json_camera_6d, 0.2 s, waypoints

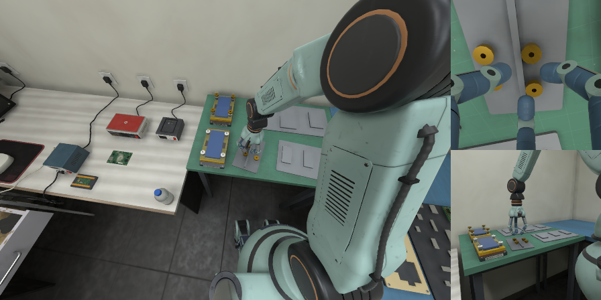R 111 -13 705, -1 49 87, -56 -72 40, 32, tips 0 -24 147, 21 12 146, -21 12 146. Base. Camera 1503, 0 -49 -87
{"arm": {"position": [0.111, -0.013, 0.705], "rotation": [-0.826, 0.489, -0.280, -0.563, -0.723, 0.400], "gripper": 0.032, "thumb": [0.000, -0.024, 0.147], "index": [0.021, 0.012, 0.146], "middle": [-0.021, 0.012, 0.146]}, "base": [0.000, 0.000, 0.000]}

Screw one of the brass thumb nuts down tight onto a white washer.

{"arm": {"position": [0.145, -0.014, 0.719], "rotation": [-0.600, 0.700, -0.389, -0.800, -0.522, 0.294], "gripper": 0.032, "thumb": [0.000, -0.024, 0.147], "index": [0.021, 0.012, 0.146], "middle": [-0.021, 0.012, 0.146]}, "base": [0.000, 0.000, 0.000]}
